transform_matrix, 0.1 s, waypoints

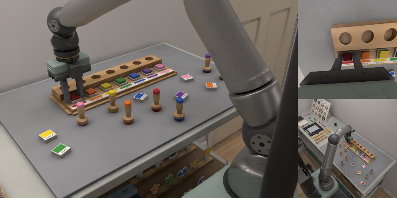R 546 212 899, 0 0 -100, 0 -100 0, 32. Camera -229 556 1371, 67 -54 -51, -64 -77 -1
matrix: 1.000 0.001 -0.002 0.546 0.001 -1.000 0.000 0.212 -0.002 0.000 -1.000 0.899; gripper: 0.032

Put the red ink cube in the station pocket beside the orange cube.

matrix: 1.000 0.001 -0.002 0.545 0.001 -1.000 0.000 0.212 -0.002 0.000 -1.000 0.896; gripper: 0.043
